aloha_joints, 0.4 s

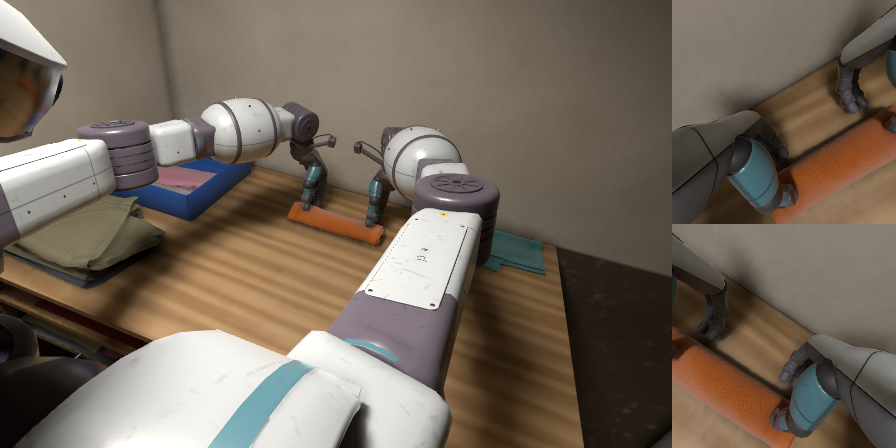R joints 102 10 -100 37 94 -64 24, 939 -62 43, -40 6 -91, 91 9 -40, 47, tips 21 24 153, 30 92 154, 6 91 154. L joints 95 18 -79 45 75 -72 29, 929 121 45, -40 -9 -91, -92 1 40, 47, tips 21 -24 153, 30 -92 155, 6 -91 154. Torso joints 517. Base. Camera 19 -249 683, 77 24 -58, 36 -93 9
[1.657, 0.312, -1.387, 0.779, 1.304, -1.257, 0.498, 0.39, 0.021, -0.024, 0.153, 0.030, -0.092, 0.155, 0.006, -0.091, 0.154, 1.776, 0.183, -1.742, 0.638, 1.648, -1.125, 0.413, 0.39, 0.021, 0.024, 0.153, 0.030, 0.092, 0.154, 0.006, 0.091, 0.154, 0.517, 0.000, 0.000, 0.000]

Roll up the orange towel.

[1.647, 0.362, -1.400, 0.893, 1.227, -1.161, 0.551, 0.39, 0.021, -0.024, 0.153, 0.030, -0.091, 0.155, 0.006, -0.092, 0.154, 1.801, 0.241, -1.797, 0.773, 1.597, -0.993, 0.488, 0.38, 0.021, 0.025, 0.153, 0.030, 0.090, 0.154, 0.006, 0.092, 0.154, 0.516, 0.000, 0.000, 0.000]
